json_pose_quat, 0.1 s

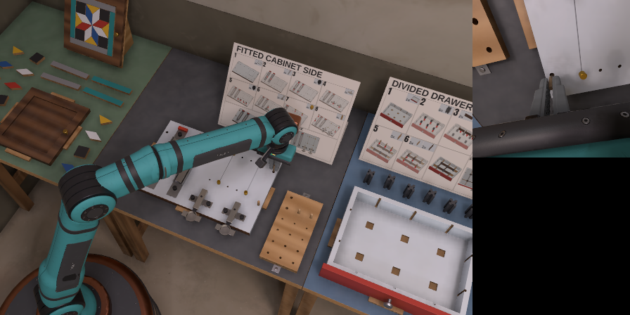R 554 -623 58, 0 0 -100, 20 98 0, 6. Camera -249 -678 1425, 51 11 -85, 21 -98 -1
{"arm": {"position": [0.554, -0.623, 0.058], "rotation": [0.001, -0.103, -0.995, 0.001], "gripper": 0.006}}

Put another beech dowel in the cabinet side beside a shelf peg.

{"arm": {"position": [0.555, -0.622, 0.053], "rotation": [-0.001, -0.103, -0.995, 0.000], "gripper": 0.000}}
